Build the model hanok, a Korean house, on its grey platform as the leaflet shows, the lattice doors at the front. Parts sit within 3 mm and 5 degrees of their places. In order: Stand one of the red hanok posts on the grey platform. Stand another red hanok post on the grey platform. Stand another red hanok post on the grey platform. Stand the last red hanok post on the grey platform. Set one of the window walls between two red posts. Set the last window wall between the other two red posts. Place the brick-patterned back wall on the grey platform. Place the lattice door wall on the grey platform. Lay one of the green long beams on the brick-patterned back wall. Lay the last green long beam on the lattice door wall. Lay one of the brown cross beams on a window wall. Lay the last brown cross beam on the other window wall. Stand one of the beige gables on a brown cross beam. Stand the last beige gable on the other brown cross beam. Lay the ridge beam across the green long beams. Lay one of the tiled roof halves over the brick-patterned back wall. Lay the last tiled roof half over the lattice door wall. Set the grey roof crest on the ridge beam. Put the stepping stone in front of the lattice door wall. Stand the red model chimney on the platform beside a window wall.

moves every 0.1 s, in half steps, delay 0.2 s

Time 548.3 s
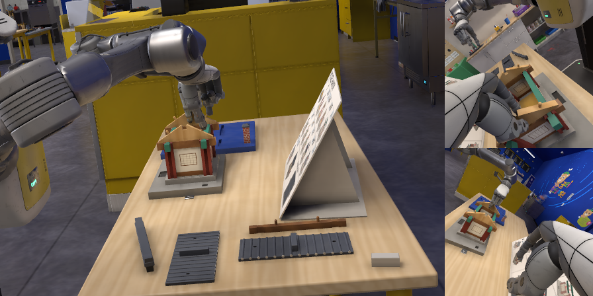C516 R484575575509596527529472591024t514523634i517579635m507547580r489543571e431538462 L467600686500600496503504600000t517461634i517440635m507451568r489453560e390554742

Lt502471487
R499492497500502500500 L498502499t501485495i503516494
R504482493500506500500 Lt500499500i500501500
R512484486501516503500 Lt500501500i500499500
R522496475500526504500
R528508467500534504500 L498500499t500500499i500500499
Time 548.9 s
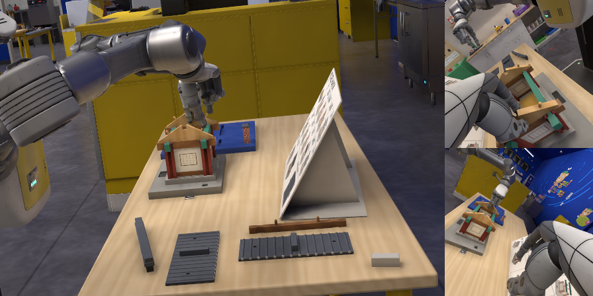C516 R485574575509596526531472591024t514523634i517579635m507547580r489543571e430537462 L467600686500600496503504600001t516462634i518439636m507451568r489453560e390554742

R529512466502536505500 L496496498t500501500i500500499
R529514466502536505500 L496494498t499504500i499495500m500500501
R530516464500538504500 Lt499508500i499490500m500500502r500502505
R530516464500538504500 L498494499t498511500i499487500m500502507
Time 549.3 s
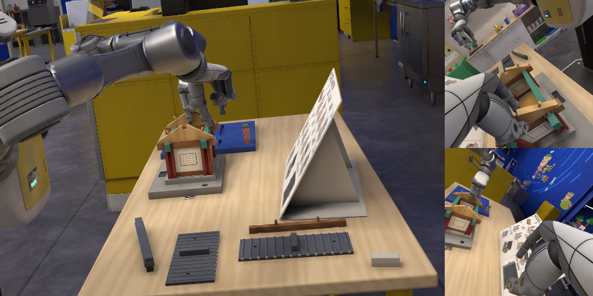C516 R491575569511596525552474581024t514523634i517579635m507547580r489543571e427537460 L467600686500600496503504600003t516464634i517438635m507451568r489453560e390554743

R532516465502538505500e499504497 L498494499t498511500i499488500m500501505r500501506
R532516465502538505500 L498486499t499510500i500490500m500501507r500501506
R532516465500538504500 L498470499t499506500m500500506
R530516464500536504500 L501452498498498499500r500501504
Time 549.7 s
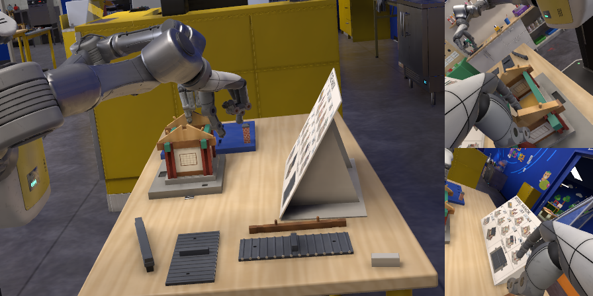C516 R498578561512597522574476563024t514523634i517579635m507547580r489543571e426538458 L467600686500600496503504600020t514475634i516425635m507453573r489455565e390554742

R530516464500536504500 L507436499496492498500m499500503r500501502
R532516465500538504500 L516434504495484497500
R532516465503538504500 L524448506493474496500t500499500m500500501
R532516465503538504500 L530460507491468495500
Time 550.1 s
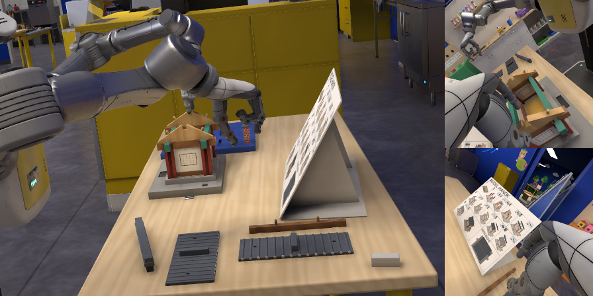C516 R505582554514597519589479541024t514523634i517579635m507547580r489543571e427540458 L468590686501600494500506600029t513481634i516419635m507453579r489456571e390552742

R532516465501538503500 L529464509489466494500
R532516465501538503500 L529466509489466494500
R531516467502538501500e519504512 L530468507489468494500
R531516467502538501500 L530468507489468494500
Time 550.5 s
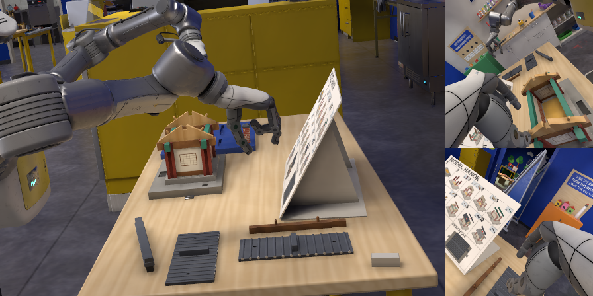C516 R513586546516597517597482514024t514523634i517579635m507547580r489543571e429542459 L475581688506599489479512597028t514480634i517419635m507453580r489457571e388550742

R532514465504538502500 L530468507487466495500
R530516464503538504500 L529474506487468495500
R530516464501538503500 L528482508488470496500
R531516467502536501500 L522498505492476498500
